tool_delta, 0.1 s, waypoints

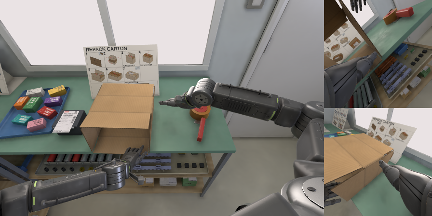R 24 493 414, -38 87 -30, -34 17 92, 24, tips 46 87 62, 22 118 84, 4 129 86, -15 122 82, -34 103 71. L -108 665 285, 8 100 5, -15 6 -99, 18, tips 47 -87 62, 22 -122 80, 5 -113 100, -15 -111 92, -33 -103 71. Base. Head -21 46. Camera 1488, 0 73 69, 100 0 0

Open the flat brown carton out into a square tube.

R500500501500499499499t501500500i500502497r500500500 L483542472482513514496t500500500i500500500m498507504r501492493l500501500 B500500500 E504500
